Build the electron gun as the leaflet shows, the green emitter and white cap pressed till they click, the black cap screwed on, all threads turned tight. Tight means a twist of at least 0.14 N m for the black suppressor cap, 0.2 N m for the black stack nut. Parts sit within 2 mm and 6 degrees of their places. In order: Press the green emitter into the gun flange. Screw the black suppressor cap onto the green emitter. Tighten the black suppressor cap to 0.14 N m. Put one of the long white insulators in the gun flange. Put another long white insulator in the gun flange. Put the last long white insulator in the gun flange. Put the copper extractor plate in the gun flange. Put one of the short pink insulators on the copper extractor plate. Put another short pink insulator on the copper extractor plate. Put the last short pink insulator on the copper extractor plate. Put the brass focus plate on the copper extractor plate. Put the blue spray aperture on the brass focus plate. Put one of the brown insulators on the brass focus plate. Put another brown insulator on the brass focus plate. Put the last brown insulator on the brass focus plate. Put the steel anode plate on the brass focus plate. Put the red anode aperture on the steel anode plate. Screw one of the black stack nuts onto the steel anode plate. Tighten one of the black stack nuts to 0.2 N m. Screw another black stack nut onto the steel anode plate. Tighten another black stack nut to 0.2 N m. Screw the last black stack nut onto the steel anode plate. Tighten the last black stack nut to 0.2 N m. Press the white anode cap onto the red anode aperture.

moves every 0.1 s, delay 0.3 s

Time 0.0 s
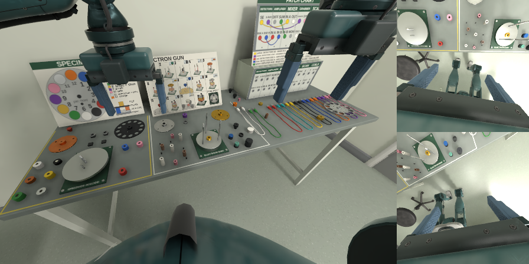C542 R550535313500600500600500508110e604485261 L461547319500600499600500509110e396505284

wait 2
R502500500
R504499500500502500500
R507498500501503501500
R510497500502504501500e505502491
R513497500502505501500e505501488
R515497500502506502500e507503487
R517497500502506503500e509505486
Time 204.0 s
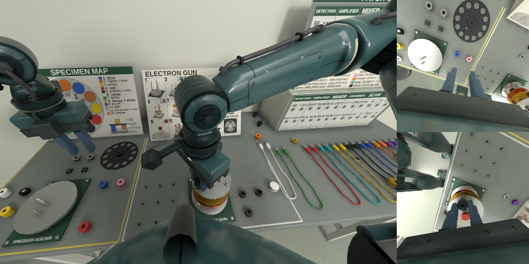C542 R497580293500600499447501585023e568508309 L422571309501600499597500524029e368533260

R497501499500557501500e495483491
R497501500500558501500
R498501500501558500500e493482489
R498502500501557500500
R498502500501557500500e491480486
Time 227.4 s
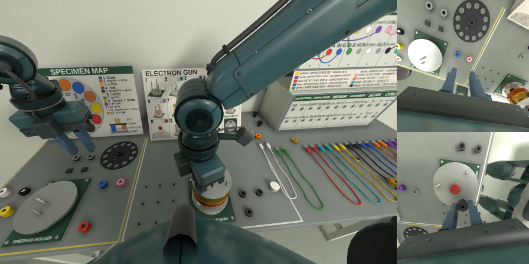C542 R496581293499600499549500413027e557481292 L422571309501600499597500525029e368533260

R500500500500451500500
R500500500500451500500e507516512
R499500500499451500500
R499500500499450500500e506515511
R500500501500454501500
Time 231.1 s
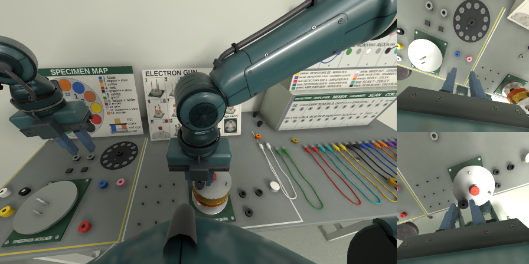C542 R497578293500600500600500498033e564491299 L422571309501600499597500525029e368533260

R540504539505513499500
R540506540505513498500
R539508539505513498500e525508492
R539509540505512498500e523510494
R538510540505512498500e526521499
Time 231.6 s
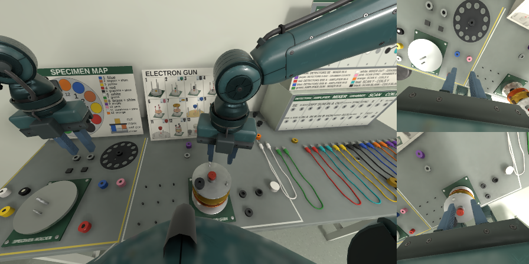C542 R512575308500600506598501479037e581492295 L422571309501600499597500525029e368533260

R538511540505513498503e527531503
R538512540505513498500e523530503
R537512540505513498500e518526502
R537513541505513497500e512521502
R536513541504512497500e508521504
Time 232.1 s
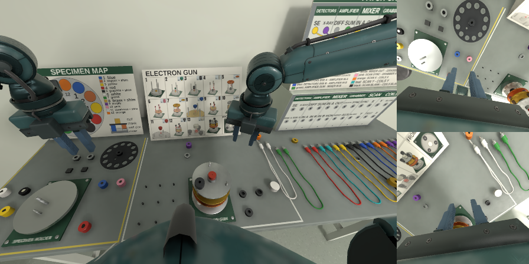C542 R533580329506599513590501457040e595502293 L422571309501600499597500525029e368533260

R536514541504512497500e506520505
R536515541504513497500e501517507
R534516542505513496500
R531516543504512496500
R528517543504512497500e490520515
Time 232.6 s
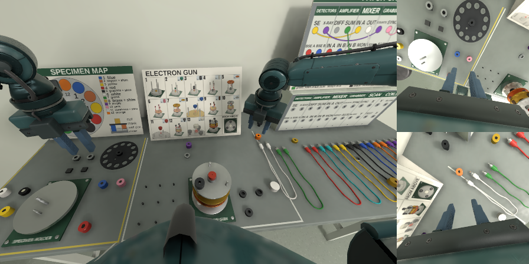C542 R553587350514597518578500438040e602514295 L422571309501600499597500525029e368533260

R525518542504511497500
R518518538503508498500
R509516535502504499500
R504515532
R503515529
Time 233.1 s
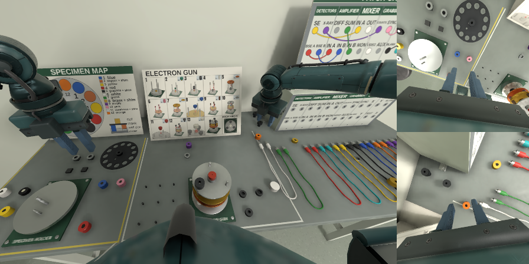C542 R570596372525595519562500422040e597523302 L422571309501600499597500525029e368533260

R502511522
R500507514
R499503507
hold
hold
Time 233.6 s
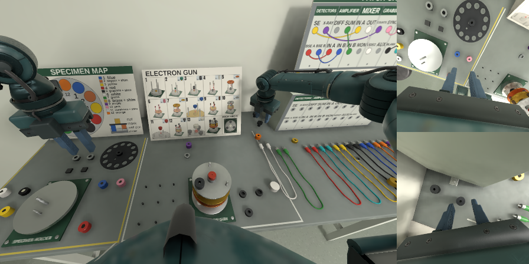C542 R575604387527594519559500419040e587532309 L422571309501600499597500525029e368533259

hold
hold
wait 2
R501508500
R501515500
R501518499
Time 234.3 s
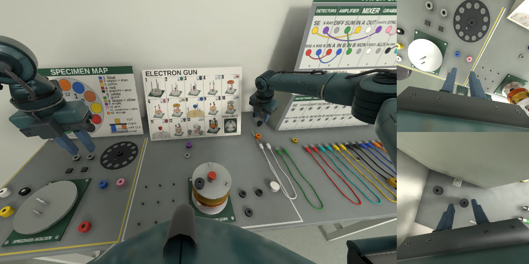C542 R575605389526594520559501419040e586533310 L422571309501600499597500525029e368533260

R500513500
R500508500
hold
hold
R500500500500500499460
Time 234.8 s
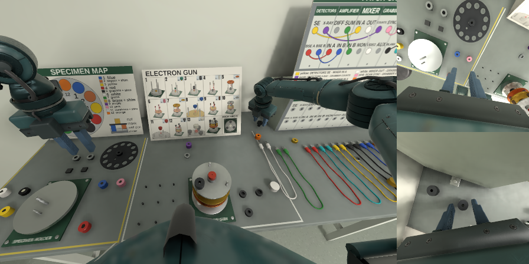C542 R575612389527594520559501419040e585536311 L422571309501600499597500525029e368533260

hold
hold
hold
hold
hold
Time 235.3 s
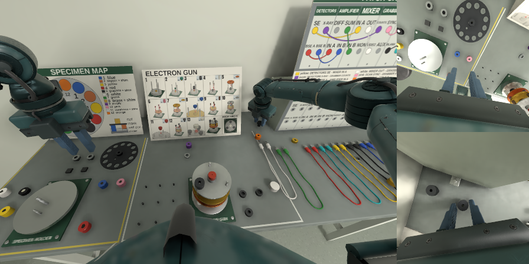C542 R575612389527594520559500419025e585536311 L422571309501600499597500525029e368533260

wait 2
R499492496e503491498
R498483489e510483494
R496474475e521475487
R494471463499498500500
R491472461499485500500
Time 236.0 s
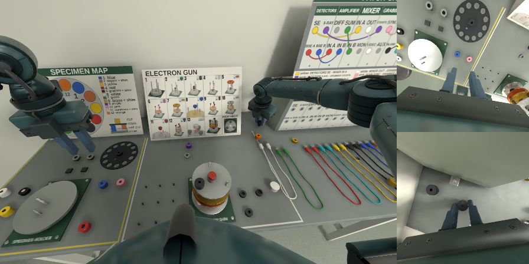C542 R575610388527594520559500419024e585535311 L422571309501600499597500525029e368533259

R489476464499471500500
R486479469499459500500
R483481471500452500500e532496469
R480483472500448500500e528498470
R478485471499448500500e523502474
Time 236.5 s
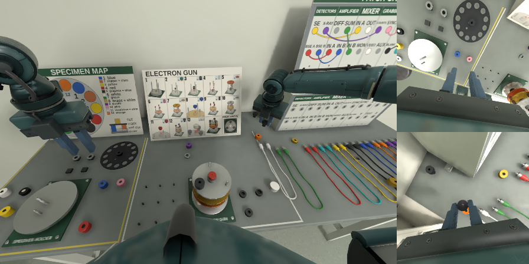C542 R570597370521594527579500439024e600524300 L422571309501600499597500524029e368533260

R477485471499448500500e519503477
R477486471500449500500e515502480
R476486470500448500500
R476486469499448500500
R476487469499449500500
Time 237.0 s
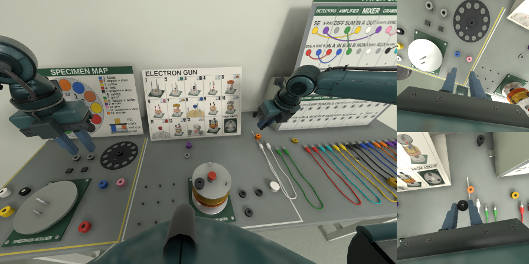C542 R559588355491594532596500527024e614523285 L422571309501600499597500525029e368533260

R476488469499449500500
R477489468500449500500e496497505
R477489468500448500500
R478489468500449500500
R479489468499448500500
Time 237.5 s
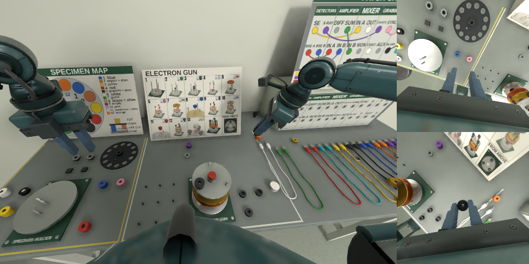C542 R546581339468594512535500594024e618525280 L422571309501600499597500525029e368533260

R480490469499449500500e483491519
R479490469499449500500
R480490470500449500500
R480491471500449500500e474493524
R481492471500449500500e470491524
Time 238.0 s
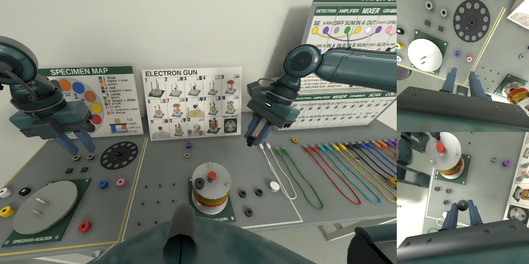C542 R535575322472594481445500583024e612523288 L422571309501600499597500525029e368533260

R481493471499449500500e468490523
R480494472499449500500e465492523
R480496474500449500500e462493522
R480498475500450500500e461494520
R481501477499453500500e461497518
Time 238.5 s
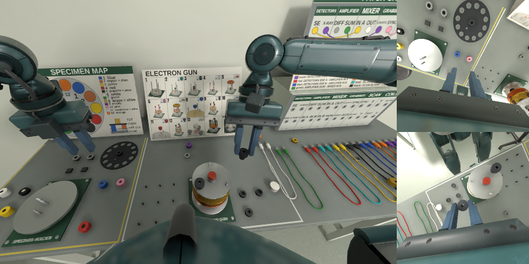C542 R524570306498594466400500504024e598518300 L422571309501600499597500525029e368533260

R486507483499460500500e467501514
R491512490500470501500
R495514495500483501500
R498512498
R500508500
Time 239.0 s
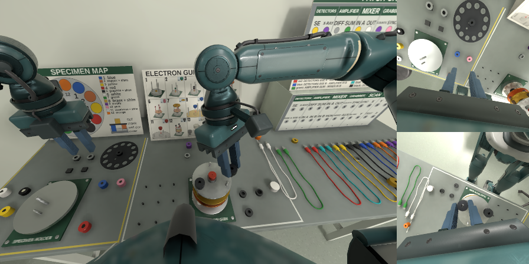C542 R515571295524594476430500429024e578516310 L422571309501600499597500525029e368533260

hold
R500500500500500500500
R500499500
hold
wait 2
R500501500
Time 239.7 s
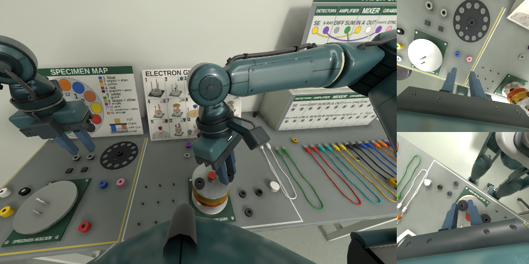C542 R514576294526594478437499422024e574518312 L422571309501600499597500525029e368533260

R501502500
R501504500
R500504500
R500504500
R500504500
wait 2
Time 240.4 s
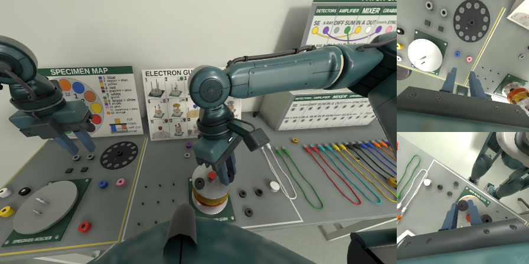C542 R514577294525594478437499423024e575519312 L422571309501600499597500525029e368533260

hold
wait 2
R500503500
R500506500
R500506500
R500504500500500500510
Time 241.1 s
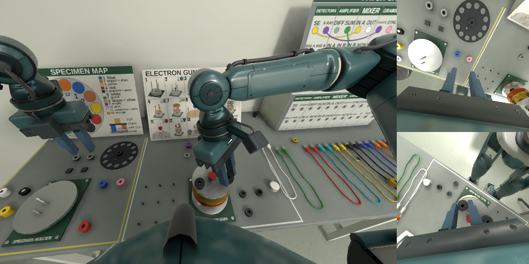C542 R514578294525594478437499423024e575520312 L422571309501600499597500525029e368533260

R500502500500500500507
hold
hold
R500500500501500501500
R500499500504500505500
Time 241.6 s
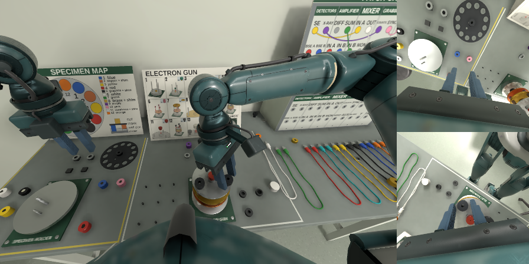C542 R514580294526594478437499423034e574521312 L422571309501600499597500525029e368533260

R500499500508500509500e516494493
R500499500509500512500
R499500500510500512500
R499500500510500512500
R500500500509500511500
R500499500505500508500
